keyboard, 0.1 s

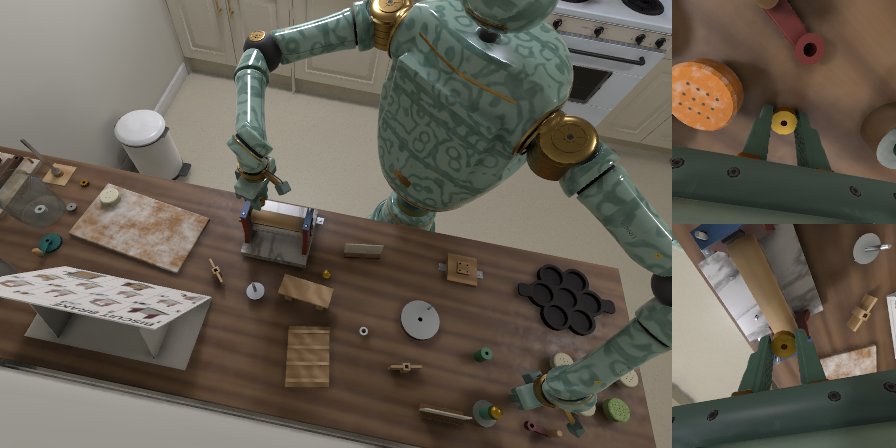R -132 801 504, -1 100 0, -39 0 -92, 24. L 547 1000 73, 0 100 0, -97 0 -25, 24. Base. Camera 1014, 7 87 48, 100 -8 0

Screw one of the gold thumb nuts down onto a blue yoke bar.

R> x24 L> x24
